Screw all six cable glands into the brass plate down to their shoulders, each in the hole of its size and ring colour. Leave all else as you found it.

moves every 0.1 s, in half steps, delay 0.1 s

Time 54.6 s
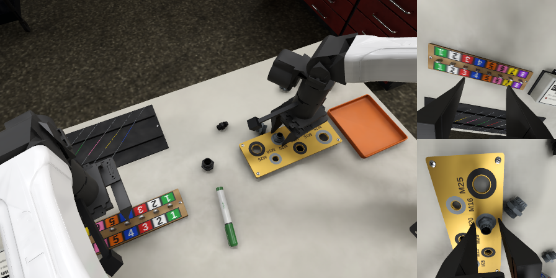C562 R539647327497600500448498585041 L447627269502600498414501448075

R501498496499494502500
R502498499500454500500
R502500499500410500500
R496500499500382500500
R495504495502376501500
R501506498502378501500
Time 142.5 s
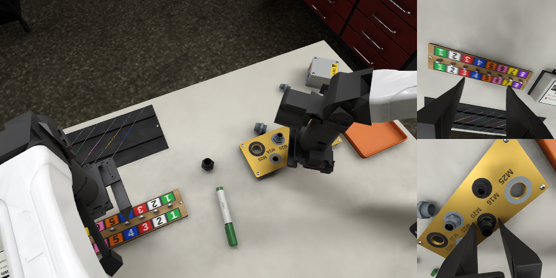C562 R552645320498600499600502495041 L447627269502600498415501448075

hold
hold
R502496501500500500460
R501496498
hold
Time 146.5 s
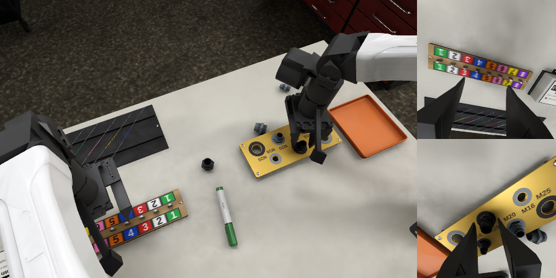C562 R552645320497600499402497480040 L447627269502600498415501448075

R498504499502376499500
R500504500502380499500
R500500500504376501500
R498498501506376502500
R500498500506378502500
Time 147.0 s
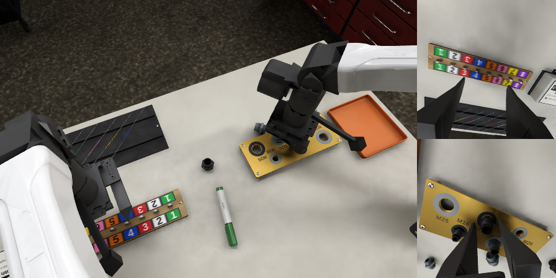C562 R552645320497600500469499405040 L447627269502600498414501448075

R502496499504378501500
R500492500504378501500
R498490501503378503500
R498492499503378503500
R499494498504378501500
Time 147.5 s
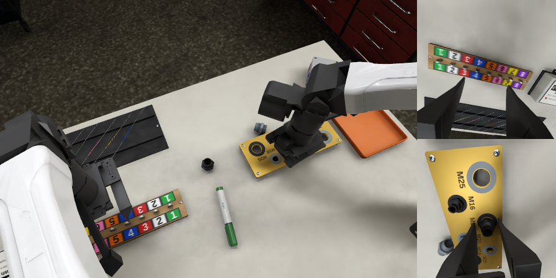C562 R552646320498600499567501426040 L447627269502600498414501448075

R500496500504378501500
R501494504503386503500
R499494502503424503500
hold
hold
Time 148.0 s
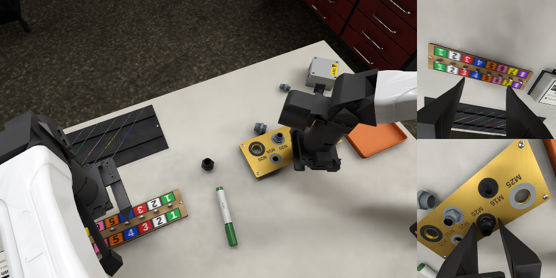C562 R552645320498600500600502501040 L447627269502600498415501448075

hold
R502496501500500500460
R501498498
hold
R500498500499508502500
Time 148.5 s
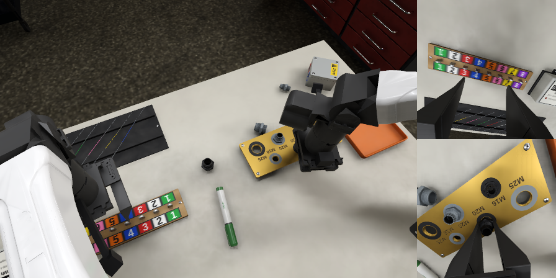C562 R552646320498600499600502502023 L447627269502600498414501448075

R499502498498546499500
R499506496496590499500
R500506500496620499500
R501506502496626499500
R498506499497624497500
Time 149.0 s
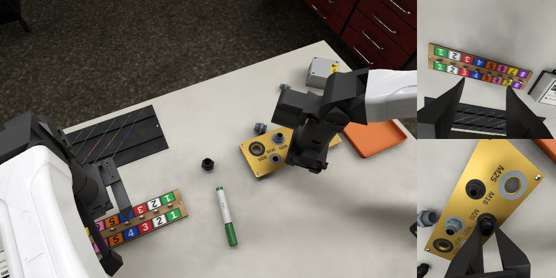C562 R552646320498600499583501444023 L447627269502600498414501448075

R498506499496622499500
R496504499496622499500
R496506499496622499500
R496504501496624499500
R496504501496624499500
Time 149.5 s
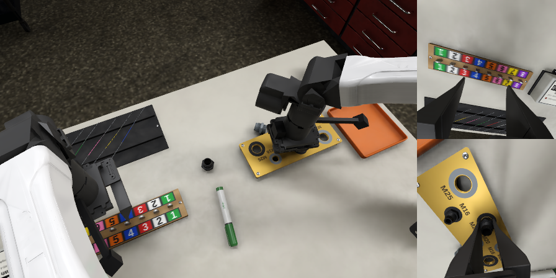C562 R553646320498600499493499400023 L447627269502600498414501448075

R495500503498624499500
R495498503498624501500
R495498503498622501500
R497498503498622501500
R497498503499624502500
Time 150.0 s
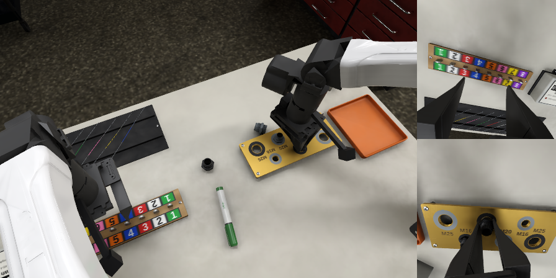C562 R552646320498600499411498455023 L447627269502600498414501448075

R497498503499626502500
R498498506498624501500
R498498506498626501500
R498498501498622501500
R496498499498616501500
